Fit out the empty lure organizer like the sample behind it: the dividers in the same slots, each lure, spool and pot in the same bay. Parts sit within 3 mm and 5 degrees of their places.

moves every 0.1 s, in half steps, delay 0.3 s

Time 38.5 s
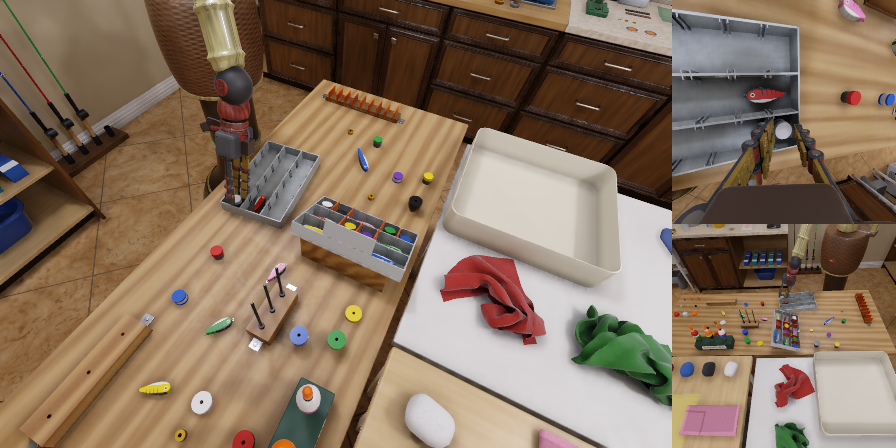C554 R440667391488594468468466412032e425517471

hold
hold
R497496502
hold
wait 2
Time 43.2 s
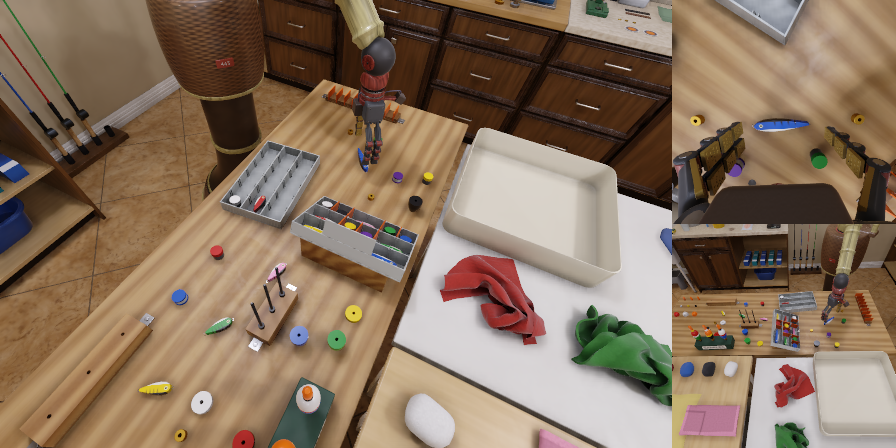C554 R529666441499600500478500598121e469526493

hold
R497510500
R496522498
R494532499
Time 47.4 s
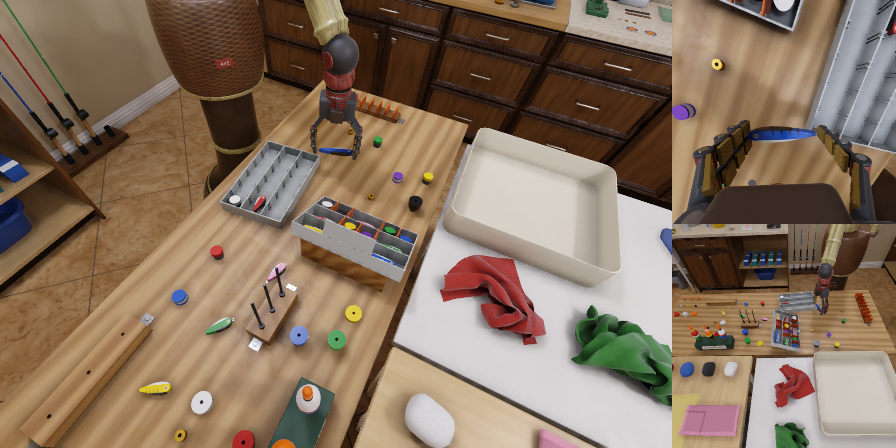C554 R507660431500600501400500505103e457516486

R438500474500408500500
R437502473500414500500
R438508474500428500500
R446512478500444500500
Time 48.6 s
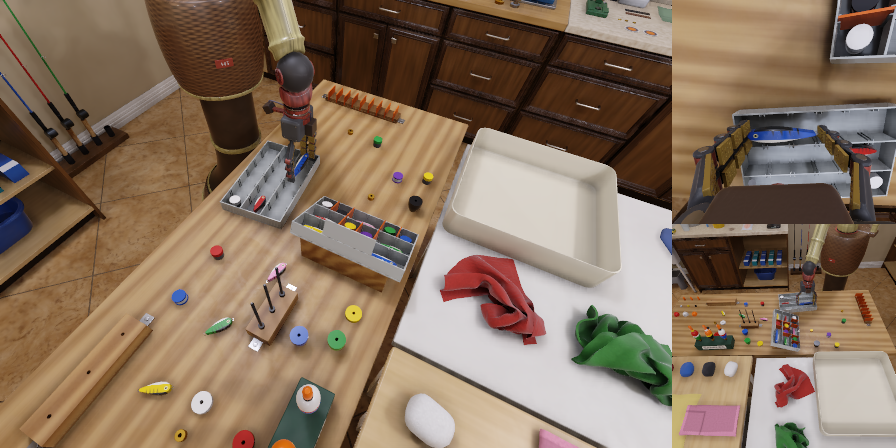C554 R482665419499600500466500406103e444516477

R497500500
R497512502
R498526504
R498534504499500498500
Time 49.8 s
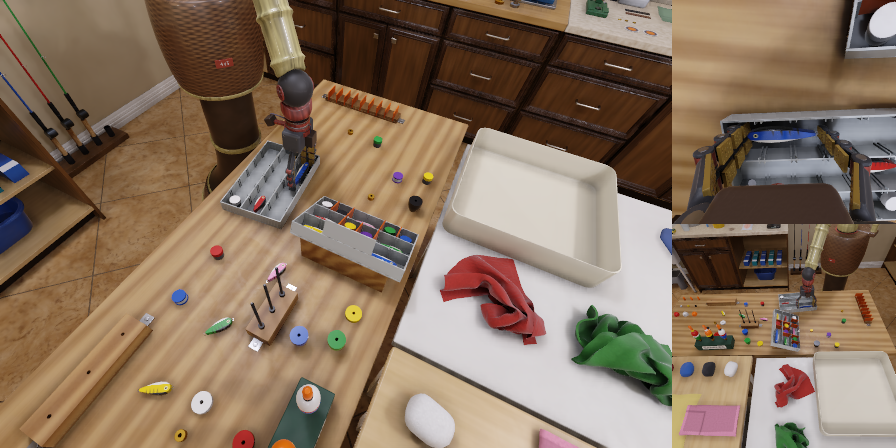C554 R482674420500600500466500406103e445524475

hold
hold
hold
R497494500503500498500
R497490500512500496500
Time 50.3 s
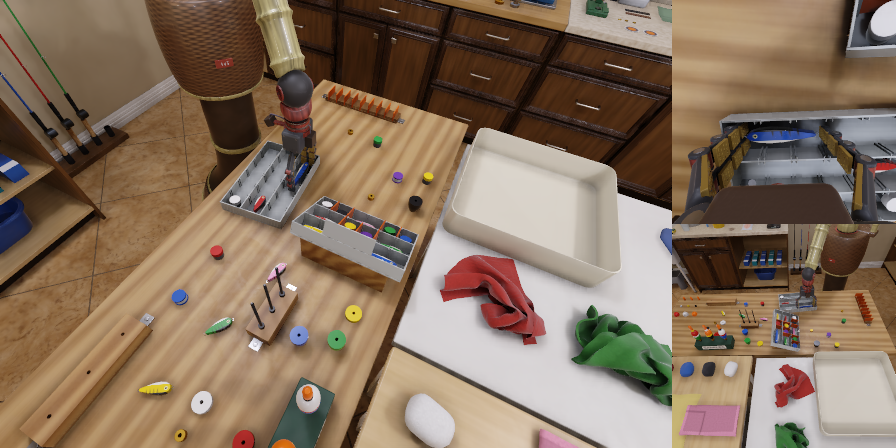C554 R482675420500600500466500406108e445524475

R496482498521500491500
R496478498526500491500
R498484504520500493500
R501492512
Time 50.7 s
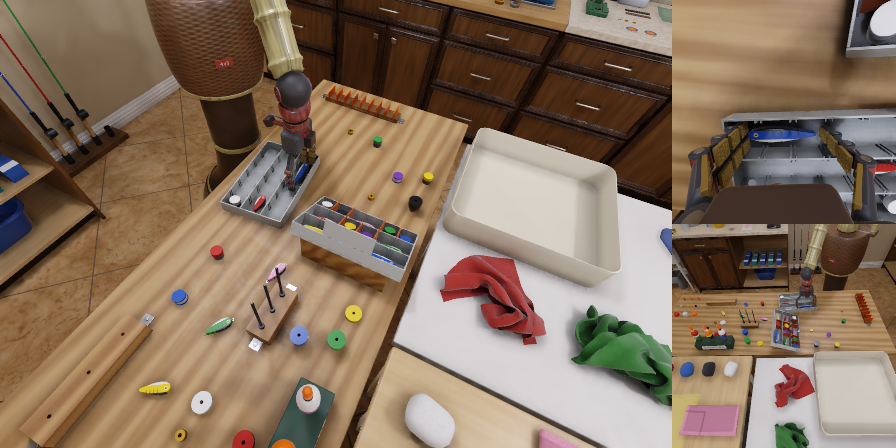C554 R482674420502600506466506406108e444524474

R502496513
R501494512
hold
hold
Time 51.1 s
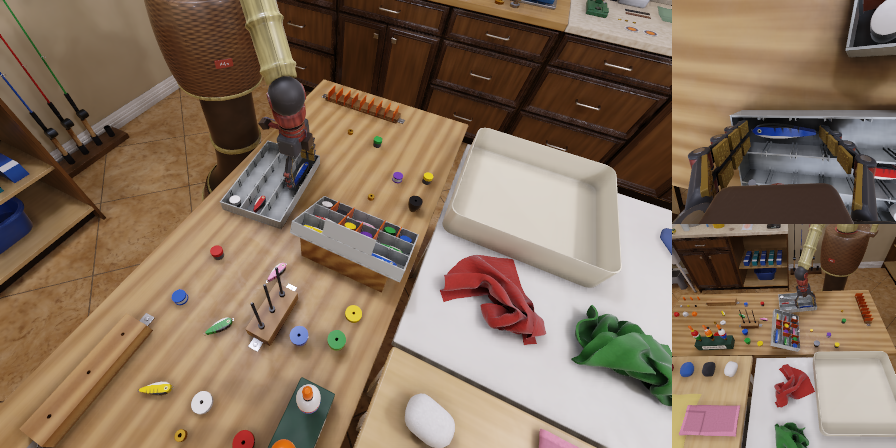C554 R482672420505598517467517407108e442526471

hold
hold
hold
R498482501
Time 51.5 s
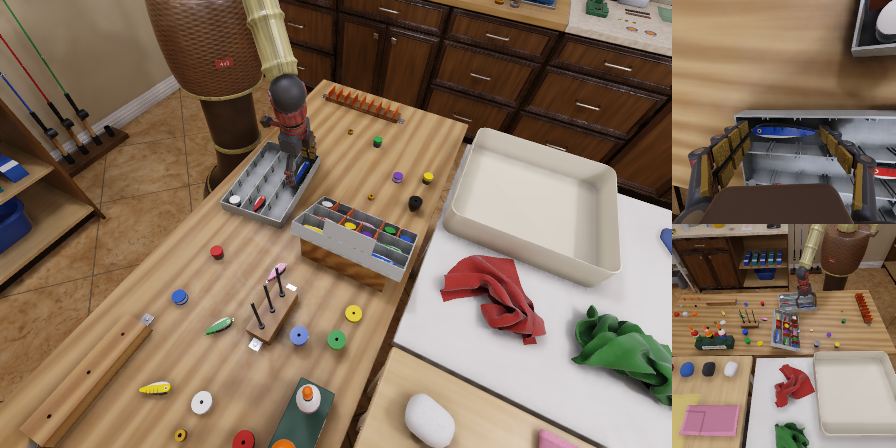C554 R482672421505599516467517407108e442526472

R497468500497500500500
R496456498491500502500
R496456501486500505500
R498454501482500506500
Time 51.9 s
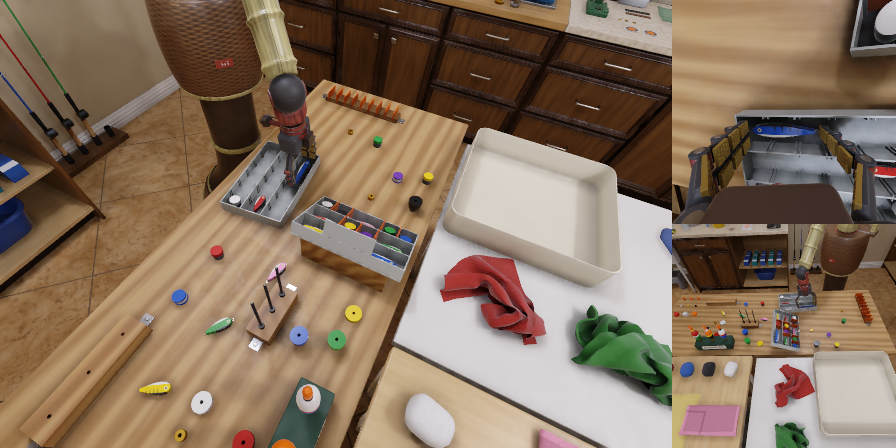C554 R482670421505599516467517407108e442525472

R498456501482500506500
R498462501486500505500
R497468500491500504500
hold
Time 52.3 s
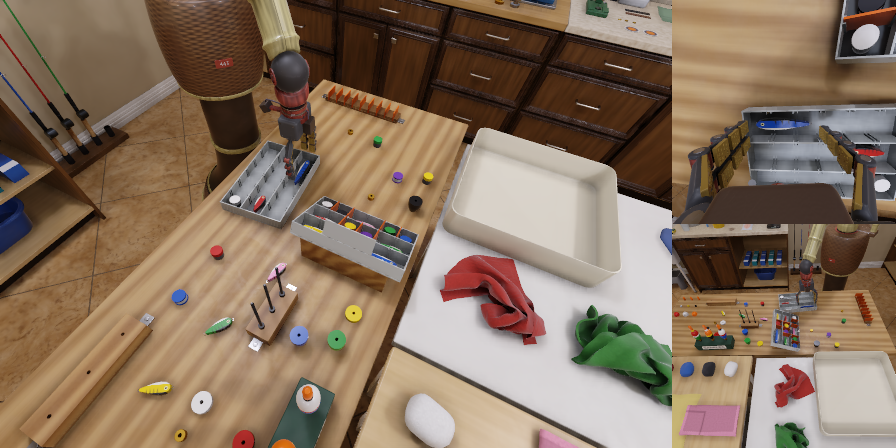C554 R482662421503600506466507406108e442516476

R497492502498500501500
hold
hold
hold
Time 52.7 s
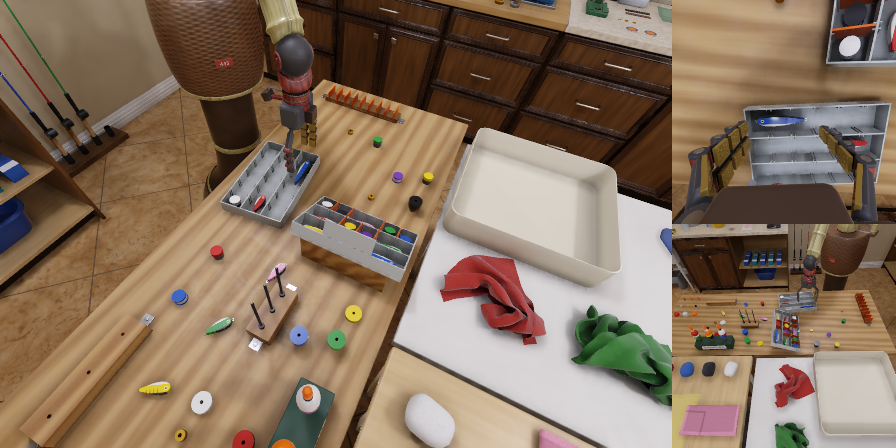C554 R482657421500600500466500406108e443510480

hold
B502498500
B505496500
B508493500
B510491500
B512488500
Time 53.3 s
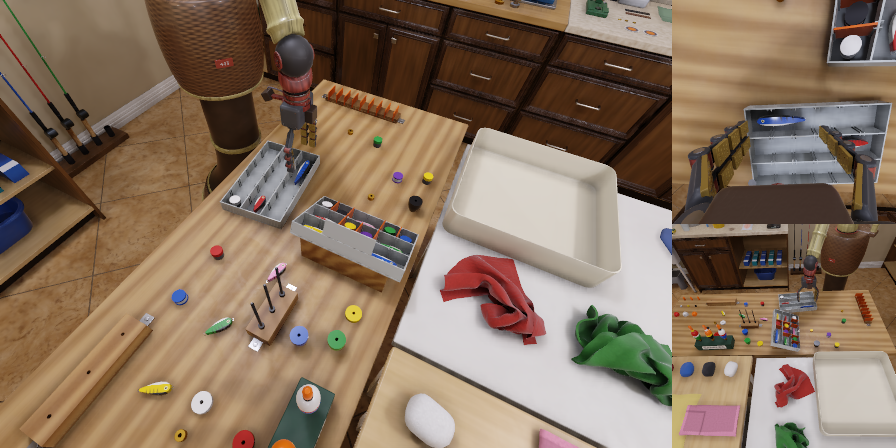C554 R482657421500600500466500406108e443510480

B515486500
B517484500
B519482500
B521480500
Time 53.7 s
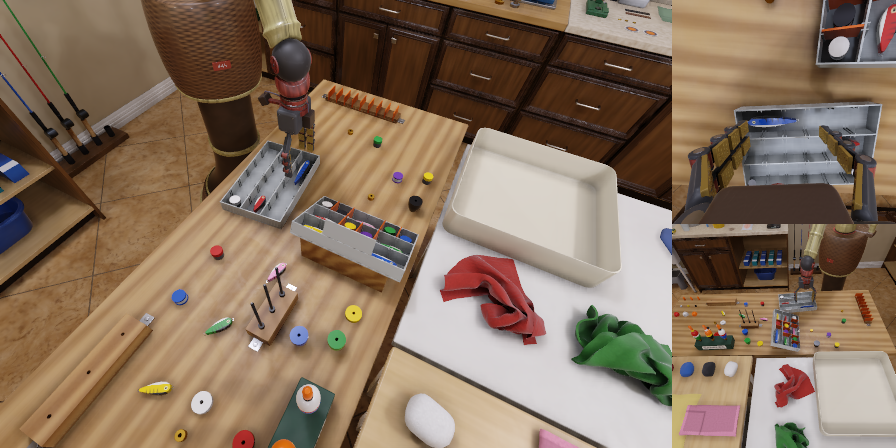C554 R481657416500600500466500406108e441510475

B524478500
B526476500
B528474500
B530473501
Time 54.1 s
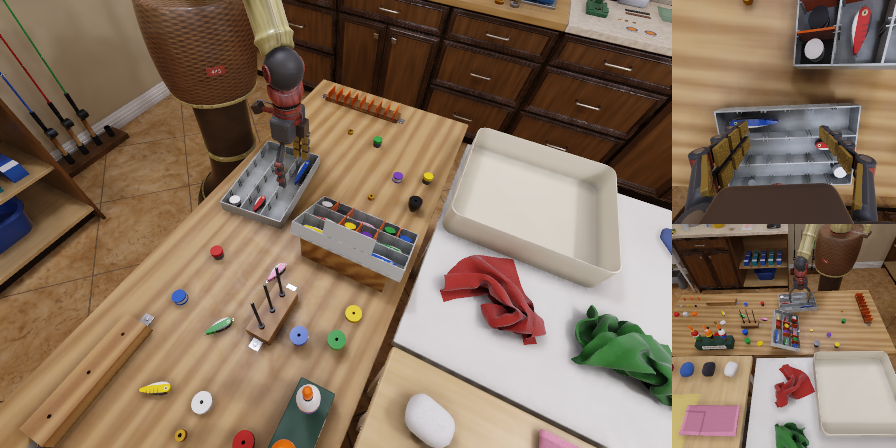C554 R477657406500600500466500406108e438510465

B531471501
B532470500
B534468500
B536468500
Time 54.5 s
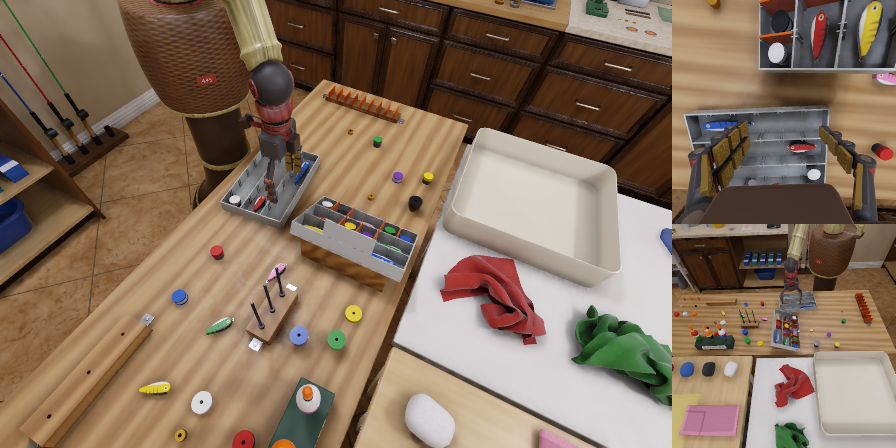C554 R473657391500600500466500406108e434510450

B536466500
B537466500
B538465500
B539465500
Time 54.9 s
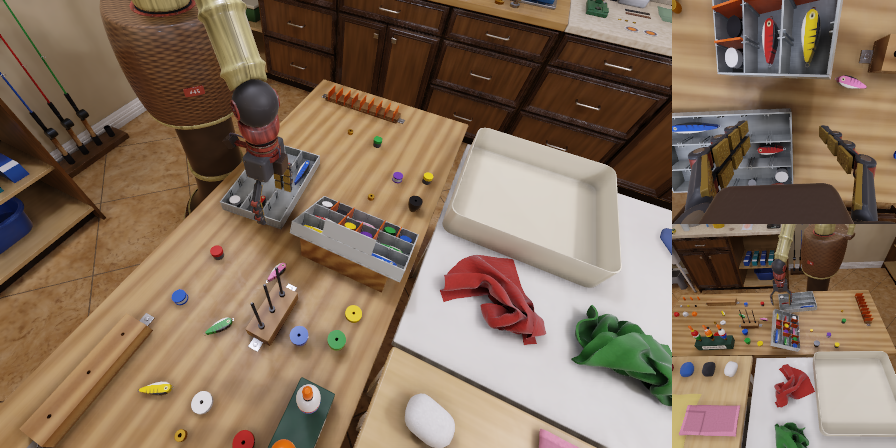C554 R468657376500600500467500406108e429510433

R498496501 B539464500
B539464501
B539463501
B539463500
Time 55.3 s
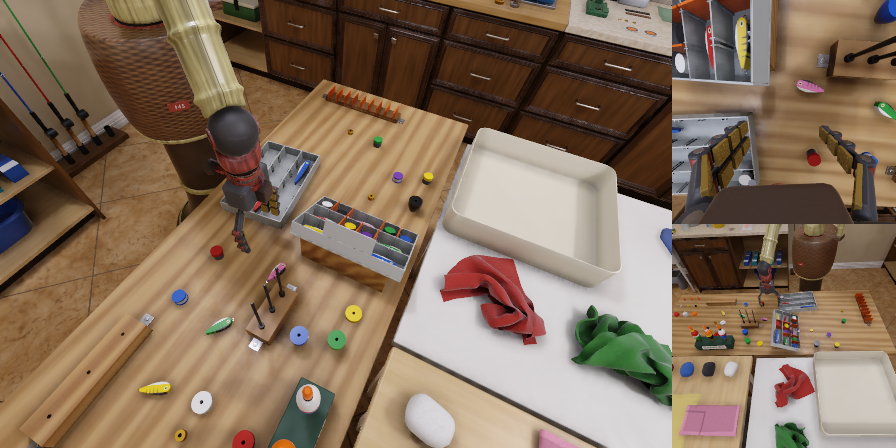C554 R462657354500600500466500406108e422510413

B538464500
B538465500
B537466500
B537466500
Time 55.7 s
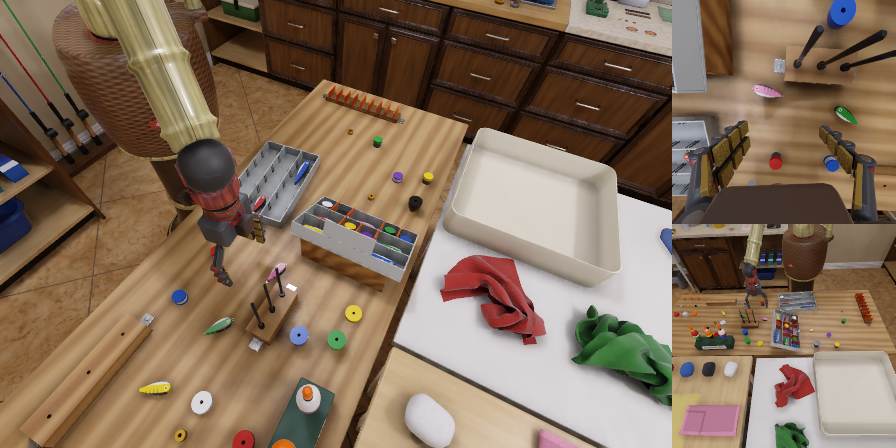C554 R456657333500600500467500406108e416509392

B536467501
B535468501
B533469500
B531470500
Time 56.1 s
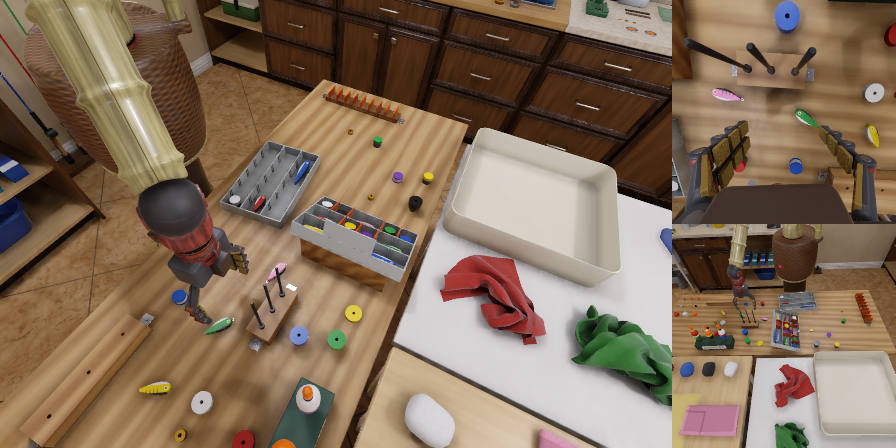C554 R450657316500600500467500406108e410509373

B530472500
B529474500
B527475500
B525477500
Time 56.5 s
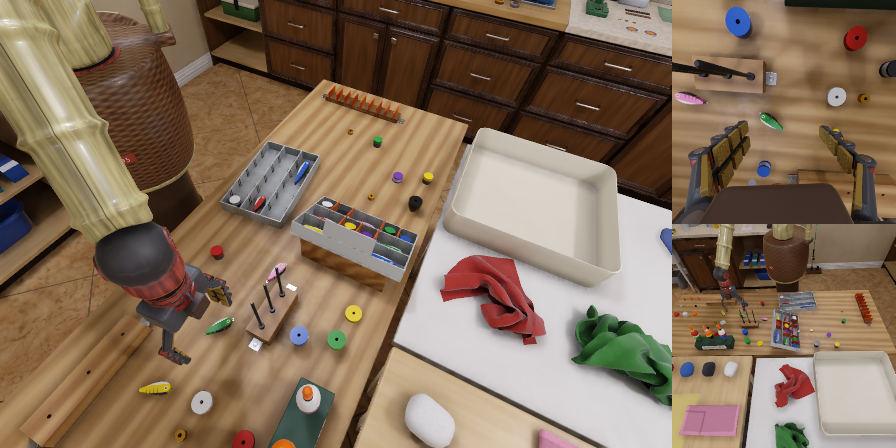C554 R444657296500600500467500406108e405509355

B522479500
B520481500
B518483501
B516485501
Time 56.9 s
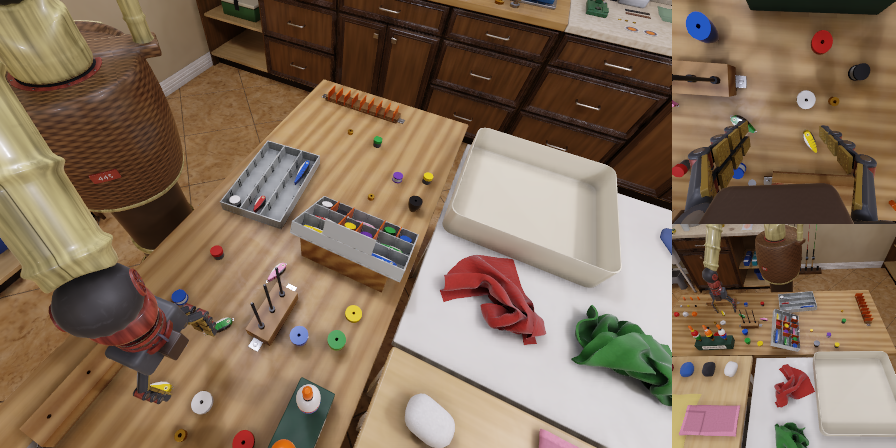C554 R440657281500600500467500406108e401509340

B514487500
B511490500
B508492500
B506495500
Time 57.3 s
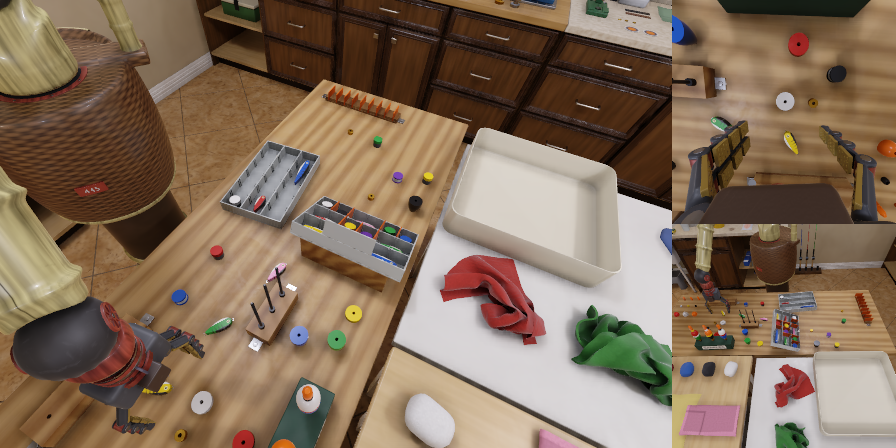C554 R437657272500600500467500406108e398509331

B504497500
hold
hold
hold
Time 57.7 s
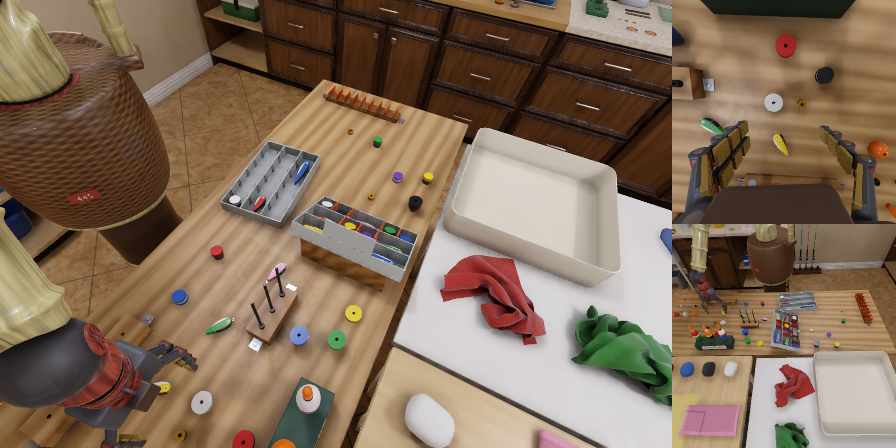C554 R436657267500600500467500406108e396509326

hold
hold
R486496505500512500472
R477496513500528500500
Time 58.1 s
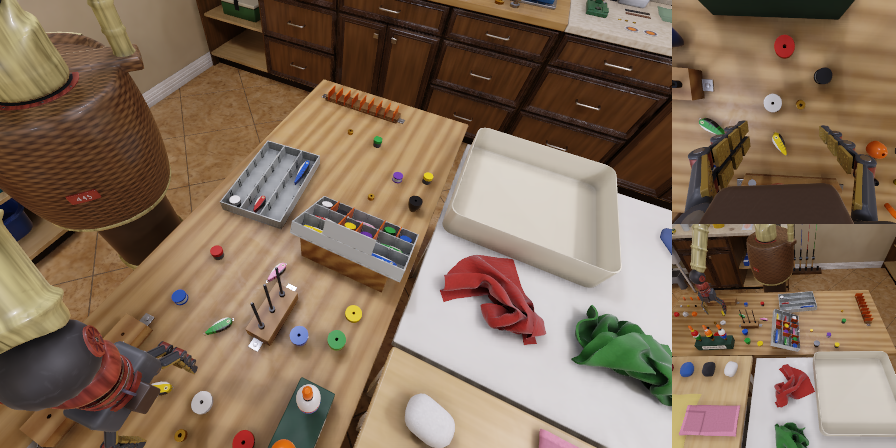C554 R436657266500600500467500406108e396509325

R465496519500554500500
R457496523500578500500
R454500525500594500500
R455504524500600500500
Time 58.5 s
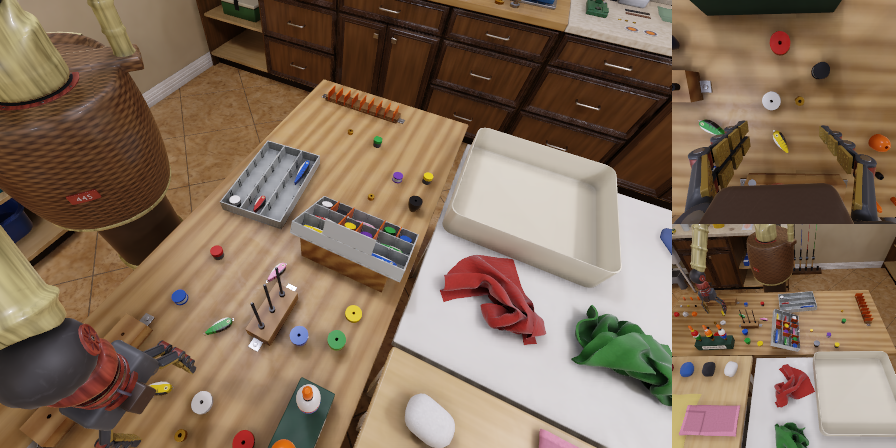C554 R434657267500600500459500409108e395508325

R461514522500592500500
R471520515500578500500
R478526511500554500500
R488522504500532500500
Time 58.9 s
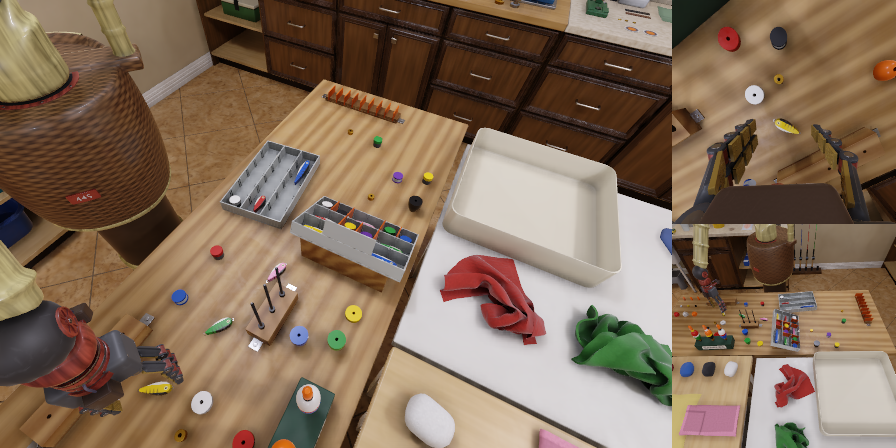C554 R425658272500600500414500449082e391505326

R494512502500514500500
hold
hold
hold
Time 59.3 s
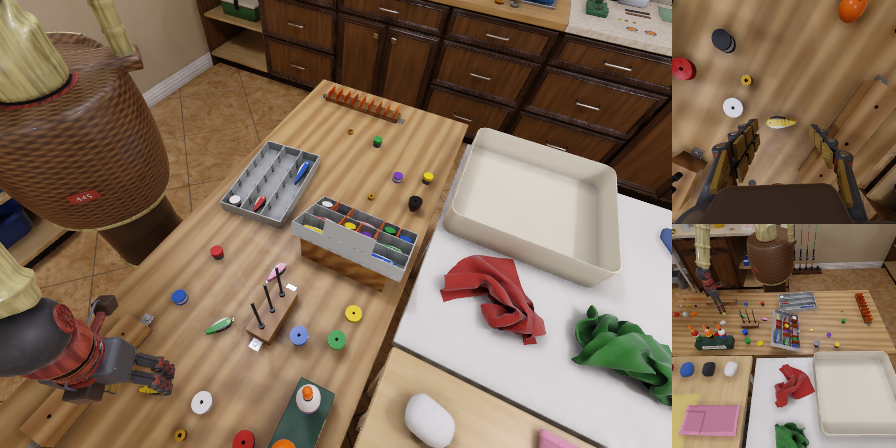C554 R421662274500600500401500487080e390507325

hold
hold
hold
R497496500
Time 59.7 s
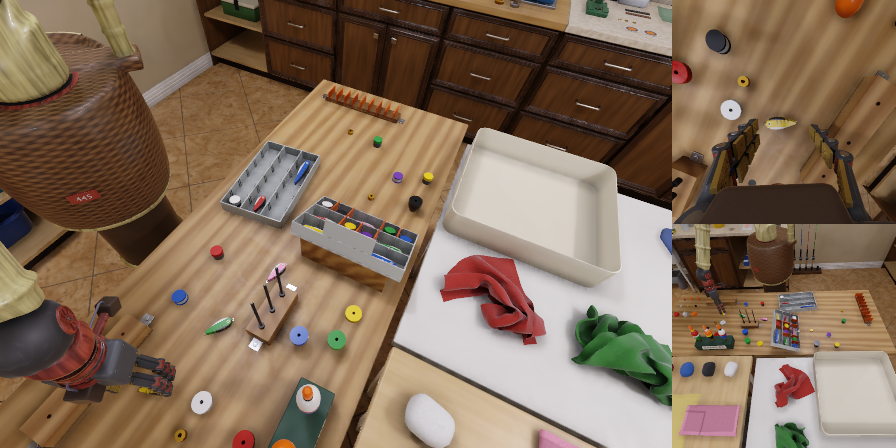C554 R421663274500600500400500490080e390507325

R497496500
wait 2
R500510500
R502526499
R501538502
R500538500
R498528501
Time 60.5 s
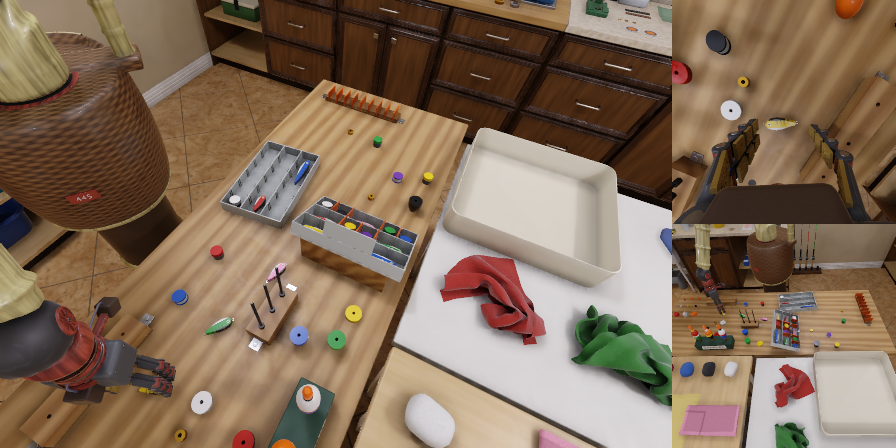C554 R421664274500600500400500490080e390508325

R497516502
R497504502
hold
hold
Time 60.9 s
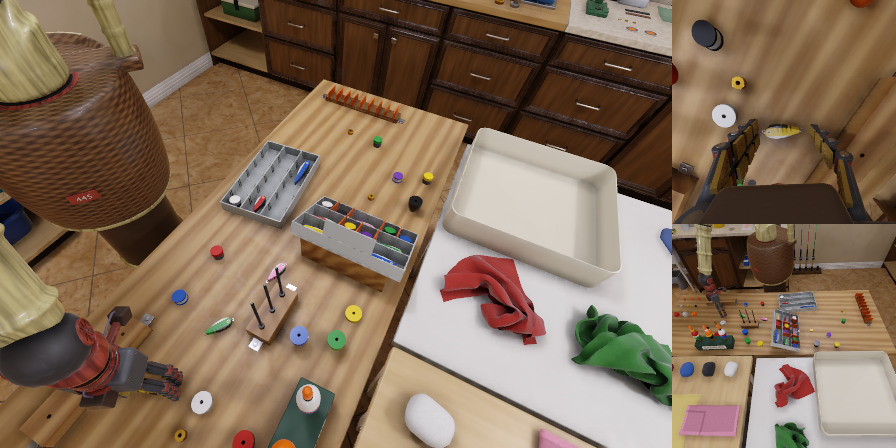C554 R422672273500600500400500490080e392514322

R498498501500498500475
hold
R497498500500500500500
hold
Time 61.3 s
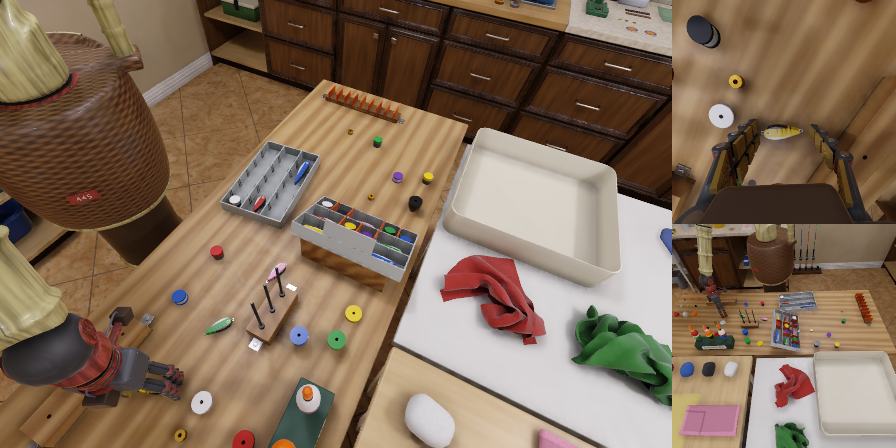C554 R422673274500600500400500490080e392515322

hold
hold
hold
hold
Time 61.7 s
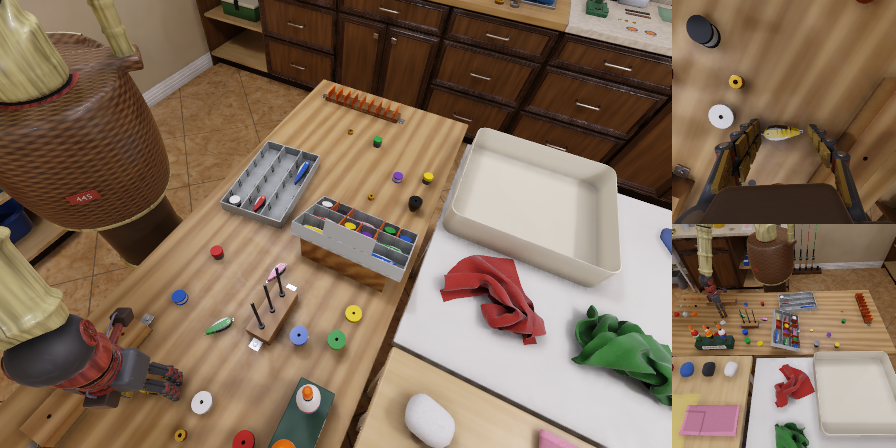C554 R422673273500600500401500490072e392515322

hold
R498496501500500500492
hold
hold
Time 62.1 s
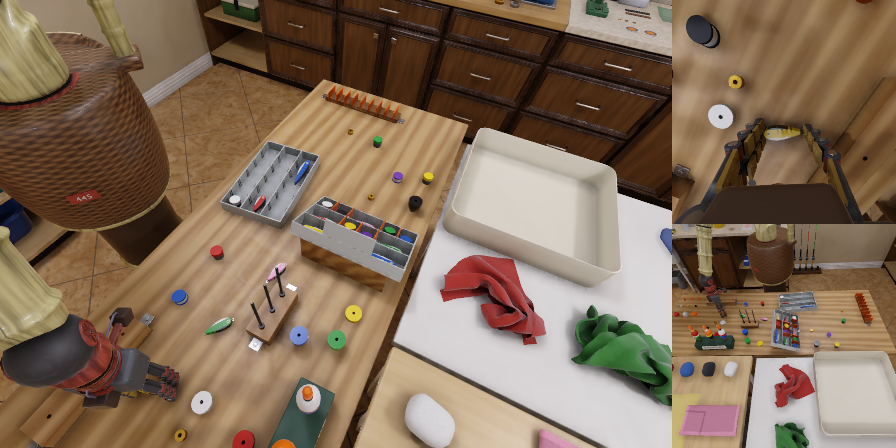C554 R422673273500600500401500490061e392515322

hold
hold
R497480502500500500504
R497462502
R502444509499498498500
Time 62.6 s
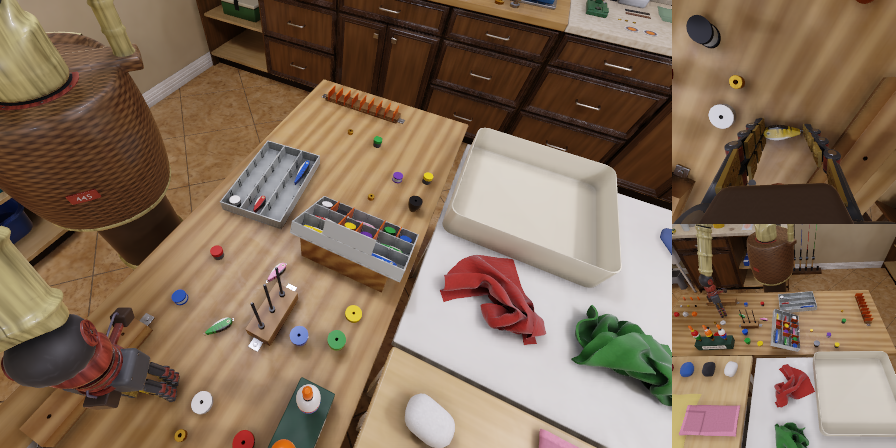C554 R422673273500600500401500490061e392515322

R506440521502494499500
R517442545500488500500
R528452569501484502500
R537468595500478500500
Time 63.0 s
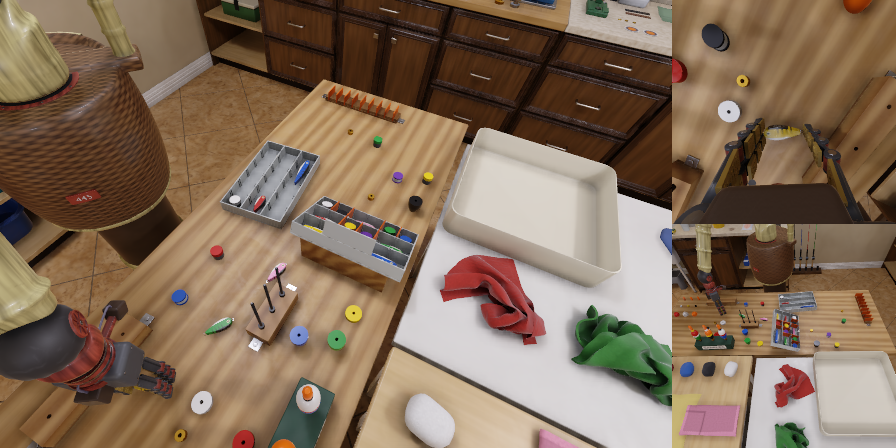C554 R422666274500600499401500489061e391510324

R544482607502474499500
R547492615502468499500
R547496615503466500500
R546496613503462500500
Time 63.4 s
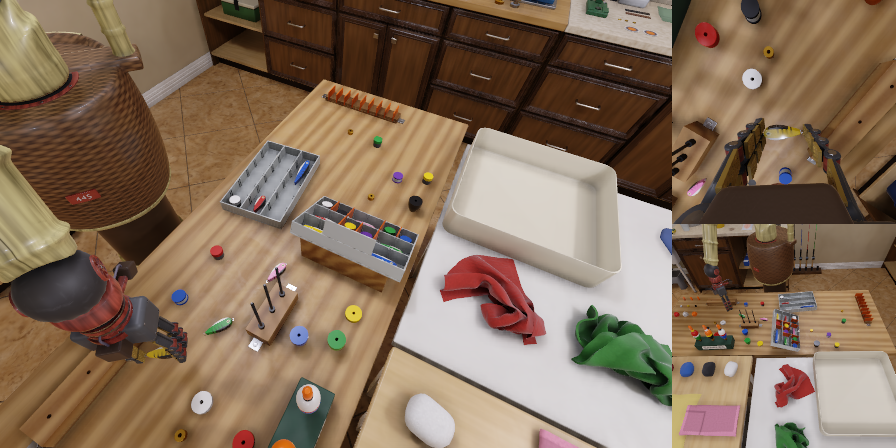C554 R429658289500600499403500476061e394500333

R546496613502462499500
R546496613502460499500
R546496613502460499500
R543498613502458499500
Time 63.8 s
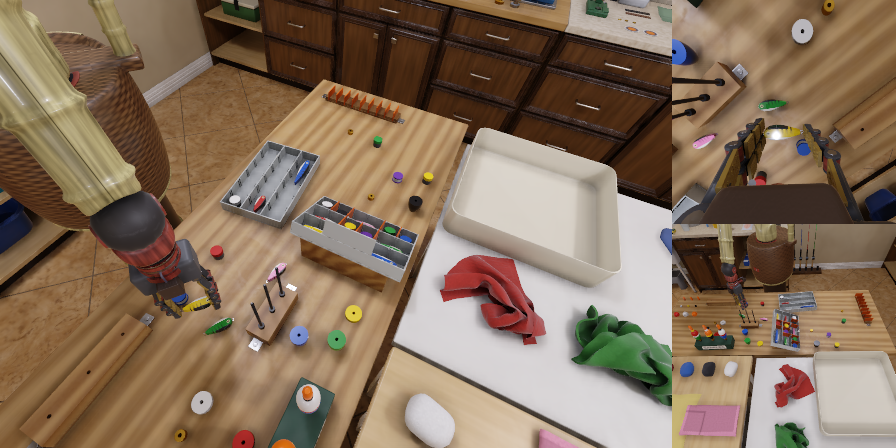C554 R437657310499600500410499456061e402496345

R545498612502460499500
R547496612502460499500
R549496614502462499500
R547496615502464499500
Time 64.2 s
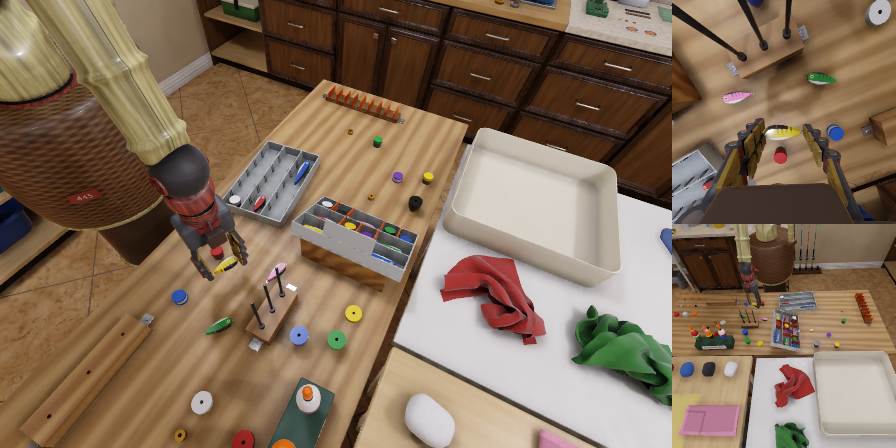C554 R447657333500600499426499433061e410493359

R545498616502466499500
R548498617502470499500
R549502614502474499500
R542508601502480499500
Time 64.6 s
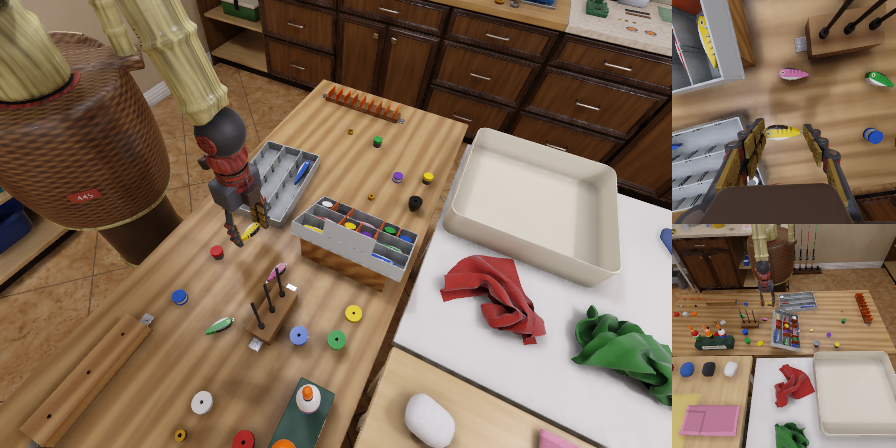C554 R457657356500600499446499416061e417492373

R534514585503486500500
R522520556
R513520530502498499500
R504512512
